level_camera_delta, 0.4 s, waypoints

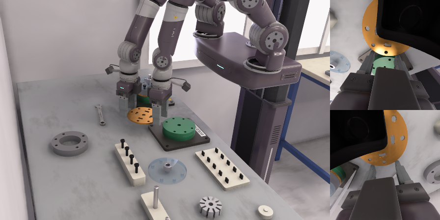R -105 610 1126, -2 100 1, -37 0 -93, 57. L 17 611 1077, 2 100 -2, 37 1 93, 57. Base. Camera 1527, 3 47 88, 100 -6 0

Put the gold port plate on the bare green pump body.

R504500498498501498499 L490498502501502504499 B421557502
